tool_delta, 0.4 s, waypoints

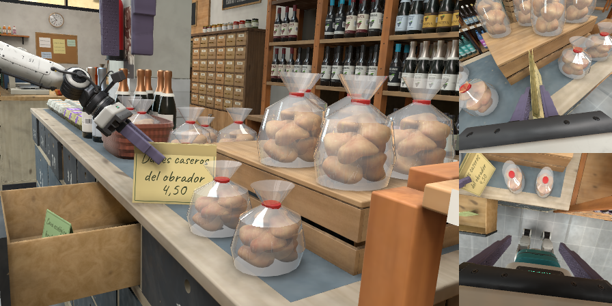R -139 -26 552, 0 100 0, 51 0 -86, 128. L -162 212 982, 76 64 3, 4 1 -100, 24. Camera 1205, 1 19 98, 100 -5 0

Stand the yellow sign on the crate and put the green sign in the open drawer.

L538500469499500500477
